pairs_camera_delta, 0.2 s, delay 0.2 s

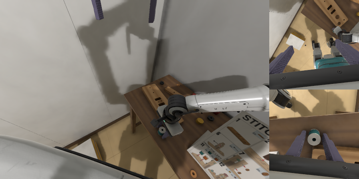R 151 233 512, 0 69 73, -31 -69 65, 50. L -27 -187 229, 0 68 73, 97 19 -18, 128. Base. Head 15 47. Camera 558, 0 -68 -73

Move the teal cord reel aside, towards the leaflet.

R: position x=+0 y=-2 z=-2 grip=-25 | base forward=+0 left=+0 turn_left=+0.0 | head pan=-0.1 tilt=+0.0
